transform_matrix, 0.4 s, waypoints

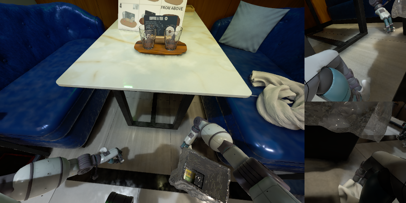R 639 -227 22, -17 -12 -98, -74 67 4, 62, tips 21 17 153, 30 99 154, 6 100 154. L 388 295 75, -4 -32 -95, -92 38 -9, 0, tips 21 -46 154, 30 -64 155, 6 -62 155. Base. Camera 329 19 972, 59 16 -79, 26 -97 0
right matrix: -0.649 -0.742 -0.170 0.639 -0.733 0.669 -0.124 -0.227 0.206 0.044 -0.978 0.022; gripper: 0.062; thumb: 0.021 0.017 0.153; index: 0.030 0.099 0.154; middle: 0.006 0.100 0.154
left matrix: -0.391 -0.919 -0.044 0.388 -0.866 0.383 -0.322 0.295 0.313 -0.088 -0.946 0.075; gripper: 0.000; thumb: 0.021 -0.046 0.154; index: 0.030 -0.064 0.155; middle: 0.006 -0.062 0.155
base: 0.000 0.000 0.000

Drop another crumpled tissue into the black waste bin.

right matrix: -0.648 -0.741 -0.175 0.638 -0.732 0.670 -0.124 -0.228 0.209 0.048 -0.977 0.021; middle: 0.006 0.099 0.154
left matrix: -0.391 -0.919 -0.043 0.388 -0.864 0.383 -0.326 0.294 0.316 -0.090 -0.944 0.089; thumb: 0.023 -0.069 0.146; index: 0.029 -0.049 0.149; middle: 0.006 -0.059 0.152
